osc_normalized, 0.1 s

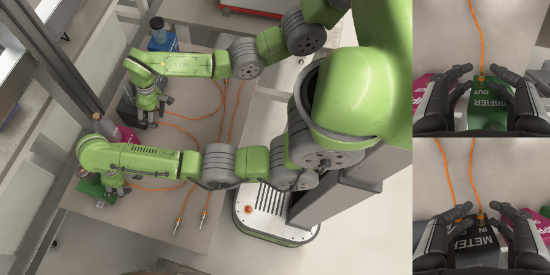R 555 49 75, 1 16 -99, 1 99 16, 30, tips 18 -23 147, 18 23 147, -18 22 147, -18 -23 147. L 556 292 75, 1 0 -100, -2 100 0, 30, tips 19 23 147, 18 -23 147, -18 -23 146, -18 23 147. Base. Camera 181 453 962, 18 -39 -90, -95 -30 -6

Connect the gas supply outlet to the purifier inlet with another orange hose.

[-0.040, -0.024, 0.020, -0.007, 0.005, -0.080, 0.55, 0.000, 0.000, 0.000, 0.000, 0.000, 0.000, 0.000, 0.000, 0.000, 0.000, 0.000, 0.000, -0.041, 0.006, 0.022, 0.000, -0.002, 0.047, 0.55, 0.000, 0.000, 0.000, 0.000, 0.000, 0.000, 0.000, 0.000, 0.000, 0.000, 0.000, 0.000, 0.000, 0.000, 0.000]
